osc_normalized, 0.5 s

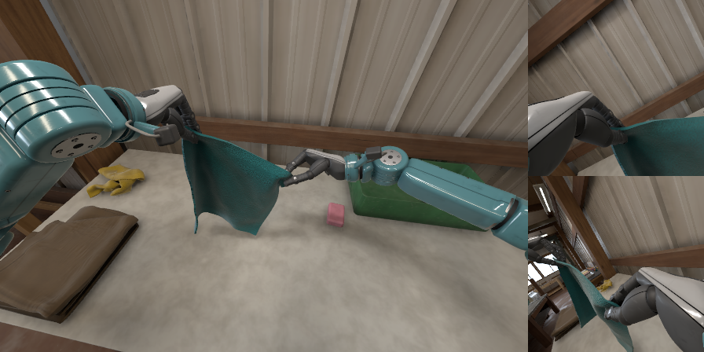R 501 -93 249, -34 88 -33, 93 37 4, 0, tips 15 37 125, 21 51 126, 4 50 124. L 514 100 374, 41 -25 -88, -89 8 -44, 0, tips 15 -38 126, 21 -50 125, 5 -50 126. Base. Head -5 42. Camera 148 -7 579, 74 -6 -67, -9 -100 0

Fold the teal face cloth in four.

[-0.041, -0.063, 0.105, -0.347, -0.278, -0.010, 0.99, 0.000, 0.000, 0.000, 0.000, 0.000, 0.000, 0.000, 0.000, 0.000, -0.081, 0.055, -0.118, -0.038, 0.088, -0.069, 1.00, 0.000, 0.000, 0.000, 0.000, 0.000, 0.000, 0.000, 0.000, 0.000, 0.000, 0.000, 0.000, 0.000, 0.000]
